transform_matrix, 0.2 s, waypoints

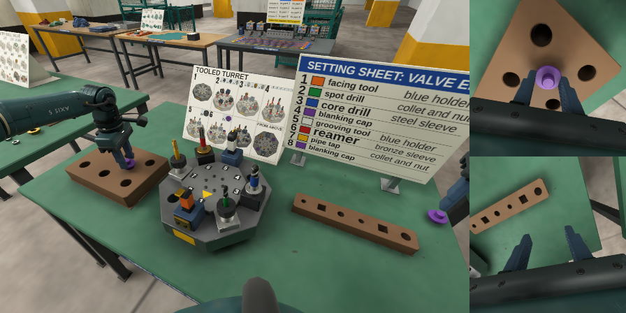R 351 -372 212, 0 0 -100, -54 -84 0, 54. L 561 398 83, 0 0 -100, -100 -8 0, 38. Base. Head 6 40. Camera 114 8 506, 76 7 -64, 10 -100 0
right matrix: 0.842 -0.539 0.002 0.351 -0.539 -0.842 -0.002 -0.372 0.003 0.001 -1.000 0.212; gripper: 0.054
left matrix: 0.083 -0.997 0.002 0.561 -0.997 -0.083 0.003 0.398 -0.002 -0.002 -1.000 0.083; gripper: 0.038
base: 0.000 0.000 0.000
head: 0.098 0.701

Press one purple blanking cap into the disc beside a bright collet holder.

left gripper: 0.000
head: 0.095 0.701
